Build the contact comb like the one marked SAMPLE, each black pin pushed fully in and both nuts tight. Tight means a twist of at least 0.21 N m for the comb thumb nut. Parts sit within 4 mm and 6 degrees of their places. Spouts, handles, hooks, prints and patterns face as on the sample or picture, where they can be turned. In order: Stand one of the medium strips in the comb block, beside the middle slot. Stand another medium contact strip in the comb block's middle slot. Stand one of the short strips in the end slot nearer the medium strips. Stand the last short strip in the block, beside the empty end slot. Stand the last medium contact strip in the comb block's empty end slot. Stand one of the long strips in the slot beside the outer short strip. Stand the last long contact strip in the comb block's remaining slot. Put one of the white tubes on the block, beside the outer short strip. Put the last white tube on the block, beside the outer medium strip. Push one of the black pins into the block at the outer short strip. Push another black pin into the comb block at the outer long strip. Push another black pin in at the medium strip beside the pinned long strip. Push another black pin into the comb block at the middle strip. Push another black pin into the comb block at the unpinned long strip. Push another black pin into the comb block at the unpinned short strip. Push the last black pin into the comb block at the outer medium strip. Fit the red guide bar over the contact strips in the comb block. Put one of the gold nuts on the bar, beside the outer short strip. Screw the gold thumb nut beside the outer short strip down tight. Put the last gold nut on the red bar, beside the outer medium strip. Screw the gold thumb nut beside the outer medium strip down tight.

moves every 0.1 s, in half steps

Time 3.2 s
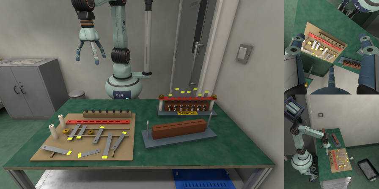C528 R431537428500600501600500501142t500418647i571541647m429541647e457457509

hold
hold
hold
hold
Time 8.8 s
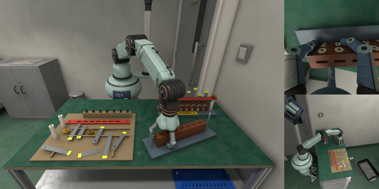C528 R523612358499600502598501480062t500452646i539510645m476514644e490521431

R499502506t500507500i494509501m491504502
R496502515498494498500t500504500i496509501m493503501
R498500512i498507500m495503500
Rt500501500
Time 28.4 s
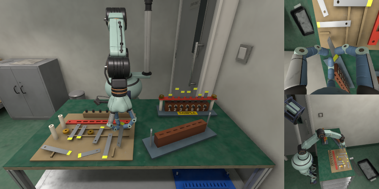C528 R475592356497599486557513581019t500483631i516507632m483508632e465491441

R541484517498536490500
R545484517498536490500
R549480516498536488500
R554476517496536488500
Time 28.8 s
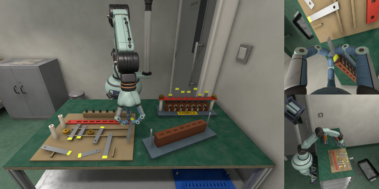C528 R485588360501599484578509562019t500483631i516507632m483508632e468487445

R554476519498536488500
R556476521498536488500
R556476521498536488500
R556474519498536486500
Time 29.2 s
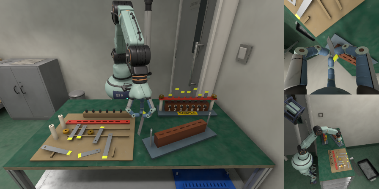C528 R497583364504598481593503537019t500483631i516507632m483508632e472483450

R552478518500534486500
R552478518500534486500
R551482516498536486500
R549486514498536486500
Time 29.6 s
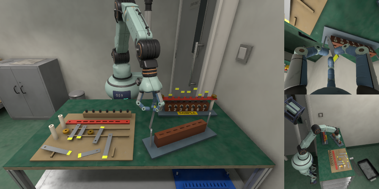C528 R509578368509597478599494511019t500483631i516507632m483508632e475480454

R549486512500536486500
R548488510500534486500
R550492508498534486500
R550494508498536486500
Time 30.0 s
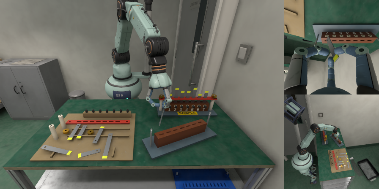C528 R518576370512596475598485488019t500483631i516507632m483508632e478479457

R548496506497536484500
R549496504497534484500
R549498504499534484500
R549500502499534482500
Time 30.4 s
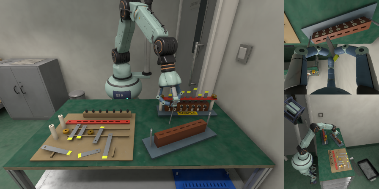C528 R531575371515594469587472459019t500483631i516507632m483508632e482479458

R547500502497534482500
R545500503497534482500
R541498503499532484500
R537498502499534484500
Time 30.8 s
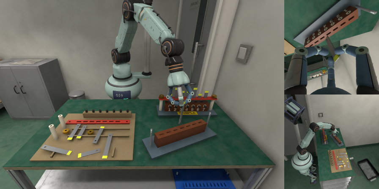C528 R541575371518591463570462439019t500483631i516507632m483508632e486480459

R533498503499534484500
R531498503499534484500
R529498503499532484500
R525502502500530486500
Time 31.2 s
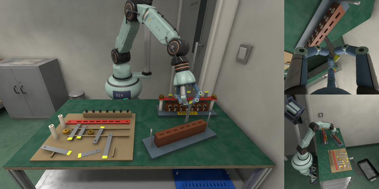C528 R548574372519589458547454424019t500483631i516507632m483508632e489481460

R519514503500526488500
R514524502501518492500
R506518501499508496500
hold
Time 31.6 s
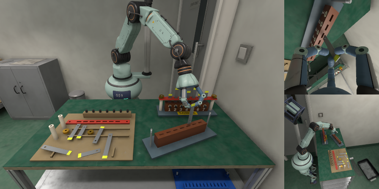C528 R551578372518588455533452419019t500483631i516507632m483508632e492482460

R500500500
hold
R500500500
hold
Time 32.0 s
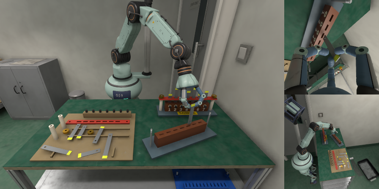C528 R551578372518587455533452419019t500483631i516507632m483508632e492482460

hold
hold
hold
hold
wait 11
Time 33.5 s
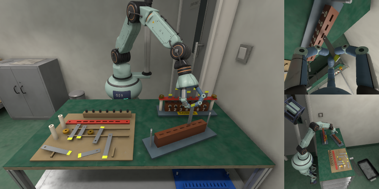C528 R551578372518587455533452419019t500483631i516507632m483508632e492482460

hold
hold
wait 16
R500508500500508500500
R500516500500516500500
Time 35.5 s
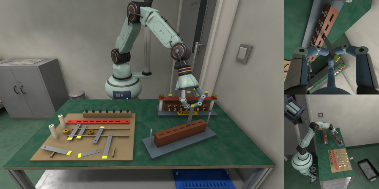C528 R551579372516587454529452418019t500483631i516507632m483508632e492483459

R500512500
R500504500
hold
hold
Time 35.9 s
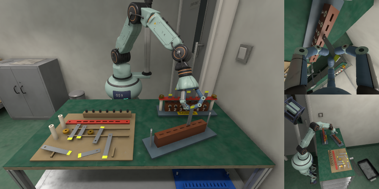C528 R550580372515587454527451417019t500483631i516507632m483508632e493484459

hold
hold
hold
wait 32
R500502500496500499500
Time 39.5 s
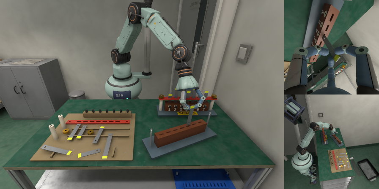C528 R551580372515587454527451417019t500483631i516507632m483508632e493484459

R500504502
R502506502
R500508500
R500510500
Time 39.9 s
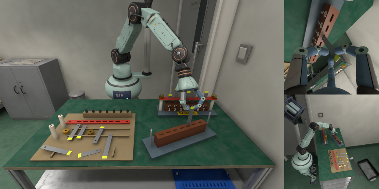C528 R551582372515586452527450418019t500483631i516507632m483508632e493484459

R498512500
R500512500
R500500500
hold
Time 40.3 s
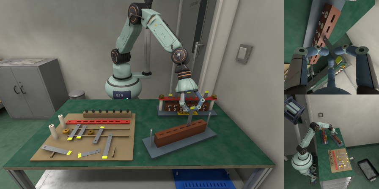C528 R551583372515586452527450418019t500483631i516507632m483508632e494484459

hold
hold
hold
hold
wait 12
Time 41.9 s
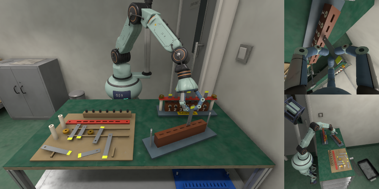C528 R551583372515586452527450418019t500483631i516507632m483508632e493484459

R500496500
R500494500
R500494500
hold
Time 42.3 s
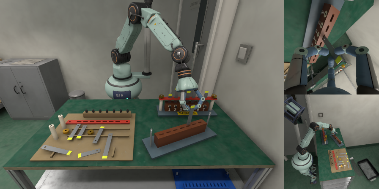C528 R551582372515586452527450418019t500483631i516507632m483508632e493484459

hold
hold
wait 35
R500500500498500500500
R498502498496500499500
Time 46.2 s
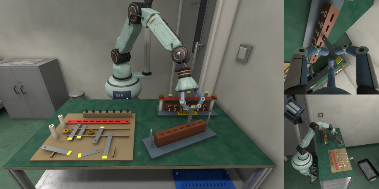C528 R551582372515586451527449418019t500483631i516507632m483508632e493484459

R498502498
R500504498
R500506498
R500508500
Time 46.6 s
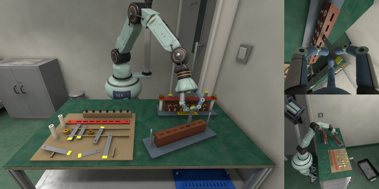C528 R550583371516585450526448419019t500483631i516507632m483508632e493484459

R500510500
R500510500
R500510500
R500510502
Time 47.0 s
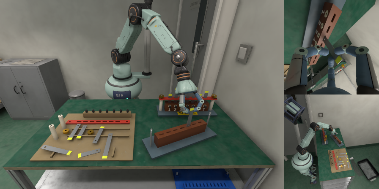C528 R550585371516585450526448419019t500483631i516507632m483508632e494485458

R500510502
R500510500
R500510500
R500510500
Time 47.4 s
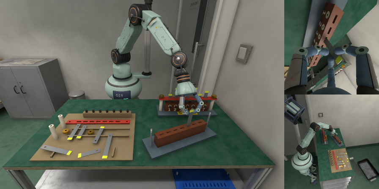C528 R550587371516585450526448419019t500483631i516507632m483508632e494486458

R500510500
R500510500
R500510500
R500512500
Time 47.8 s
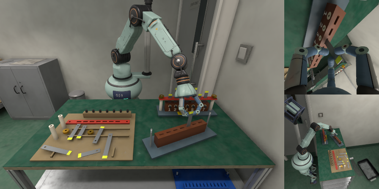C528 R550589371516585450527448419019t500483631i516507632m483508632e495487457

hold
R500504500
hold
hold
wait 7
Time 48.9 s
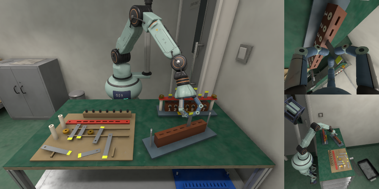C528 R550591371516585450526448419019t500483631i516507632m483508632e495487456

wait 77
Rm505499497
Rt500499501i497501499m503500498
Rt500496502i500503500m500502500
Rt500495502i502504501m498503500
hold
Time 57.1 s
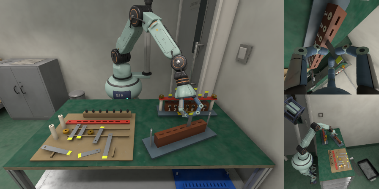C528 R550591371516585450526448419023t500480632i517509632m483509632e495487456

hold
R500496500
R500488500
R498476502500500498500
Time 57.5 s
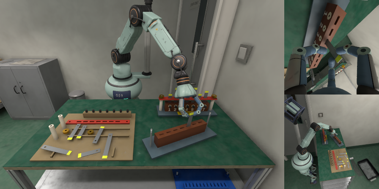C528 R550589371516585450527448419027t500478633i518511633m481511632e495487457

R493464505502504498500
R482456511506510497500
R462462516509520492500
R440478516513528492500
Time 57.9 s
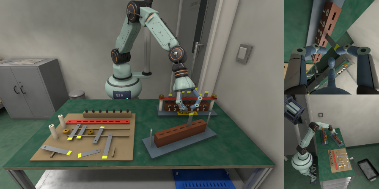C528 R546581374515586452518450415027t500478633i518511633m481511632e491481461

R418494508515532493500
R409504499515532495500
R402512494515534495500
R400516494513536496500t500498500i502501500m498501500
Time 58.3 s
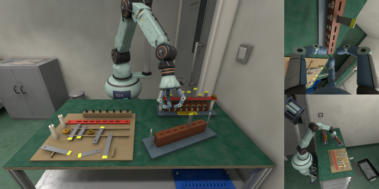C528 R526582375508591459494460409027t500478633i518511633m481511632e482477461

R402518496513534494500
R404520496513534494500
R406522497511536494500
R407520499511536494500
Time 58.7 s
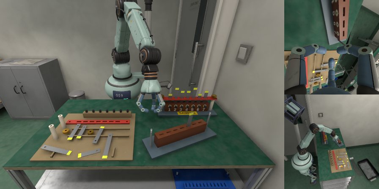C528 R505586374503594466467469411031t500477633i520512633m479512632e475476459

R407520499512534496500
R405522500512534496500
R403524502509534494500
R401524502509536494500
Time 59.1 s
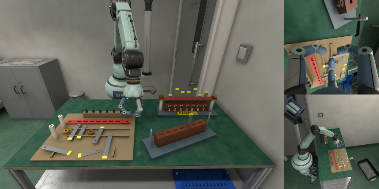C528 R484591375500597474444478420031t500477633i520512633m479512632e467477456

R399528503509536494500
R401530502509536494500
R403530502509536494500
R407530501507534495500
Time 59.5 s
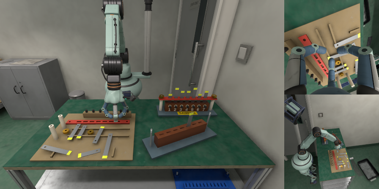C528 R462597375499598481423487437031t500477633i520512633m479512632e459479452

R413532502505534495500
R428532504505532495500
R450538502503522495500
R472538501502512498500
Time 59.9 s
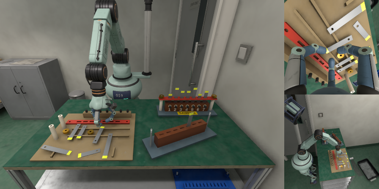C528 R447605376500599485411493455031t500477633i520512633m479512632e451483448

R488522502
hold
R500500500
hold
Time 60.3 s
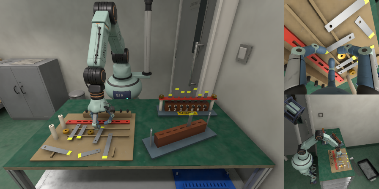C528 R445608376499599486410493457031t500477633i520512633m479512632e451485446

R500504498
R495514497502502500500
R493524495504502501500
R495528497
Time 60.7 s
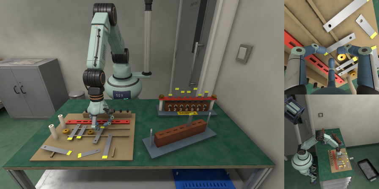C528 R444611376499599487409494458031t500477633i520512633m479512632e450487444

R500526500500500500500
R500520502
R500514500
hold
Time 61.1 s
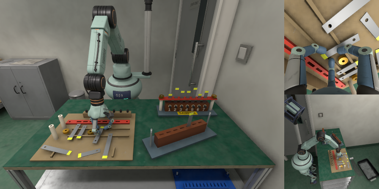C528 R444615376499599487409494458031t500477633i520512633m479512632e450490442

hold
Rt500503500i498499500m502499500
Rt500506500i495497500m504498500
Rm504498500
